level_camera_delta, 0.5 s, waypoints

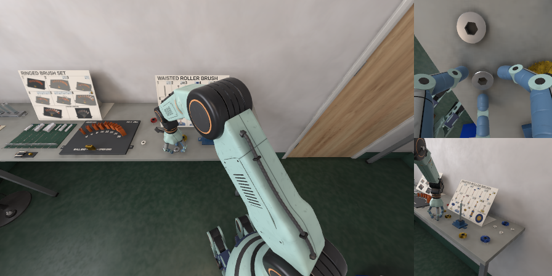R -166 619 444, 0 100 0, 77 0 64, 47, tips 0 -31 147, 27 16 147, -27 16 147. Base. Camera 634, 0 77 64, 100 0 0

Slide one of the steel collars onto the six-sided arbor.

R500501500500500500467t500510500i492495499m508495500
